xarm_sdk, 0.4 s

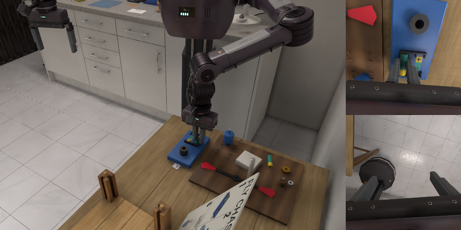R 415 -429 1125, 0 0 -100, 0 -100 0, 110. L 459 61 835, 0 0 -100, -34 -94 0, 13. Base. Camera 1183 109 1480, -79 -15 -60, -18 98 -1
right.set_servo_cartesian([414.6, -428.8, 1124.5, -179.9, 0.1, 0.0])
right.set_gripper_position(850)
left.set_servo_cartesian([459.1, 61.5, 834.6, -179.9, 0.2, -20.1])
left.set_gripper_position(100)
base.move(0.0, 0.0, 0.0)

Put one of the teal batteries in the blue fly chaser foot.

right.set_servo_cartesian([414.6, -428.6, 1124.6, -179.9, 0.1, 0.0])
left.set_servo_cartesian([459.5, 61.4, 834.8, -179.9, 0.1, -20.1])
left.set_gripper_position(200)
base.move(-0.2, 0.2, 0.0)
